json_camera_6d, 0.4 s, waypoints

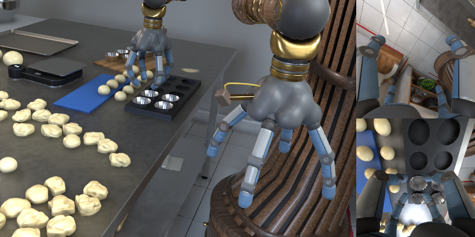R -99 -131 1359, -10 90 42, 45 42 -79, 66, tips 0 -42 178, 43 -1 179, 0 43 179, -43 -1 178. L 164 92 735, -9 90 43, -86 -28 42, 195, tips 0 110 179, 110 0 179, 0 -110 179, -110 0 179. Base. Camera 543, 9 -90 -42
{"right": {"position": [-0.099, -0.131, 1.359], "rotation": [0.886, -0.116, 0.448, 0.453, 0.420, -0.787], "gripper": 0.066, "thumb": [0.000, -0.042, 0.178], "index": [0.043, -0.001, 0.179], "middle": [0.000, 0.043, 0.179], "ring": [-0.043, -0.001, 0.178]}, "left": {"position": [0.164, 0.092, 0.735], "rotation": [-0.498, 0.329, -0.802, -0.862, -0.283, 0.420], "gripper": 0.195, "thumb": [0.000, 0.110, 0.179], "index": [0.110, 0.000, 0.179], "middle": [0.000, -0.110, 0.179], "ring": [-0.110, 0.000, 0.179]}, "base": [0.000, 0.000, 0.000]}

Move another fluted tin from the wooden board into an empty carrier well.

{"right": {"position": [-0.167, -0.210, 1.484], "rotation": [0.894, -0.106, 0.436, 0.437, 0.419, -0.796], "gripper": 0.068, "thumb": [0.000, -0.043, 0.179], "index": [0.043, -0.001, 0.179], "middle": [0.000, 0.043, 0.179], "ring": [-0.044, 0.000, 0.178]}, "left": {"position": [0.164, 0.091, 0.735], "rotation": [-0.498, 0.328, -0.803, -0.863, -0.282, 0.420], "gripper": 0.195, "thumb": [0.000, 0.110, 0.179], "index": [0.110, 0.000, 0.179], "middle": [0.000, -0.110, 0.179], "ring": [-0.110, 0.000, 0.179]}, "base": [0.000, 0.000, 0.000]}
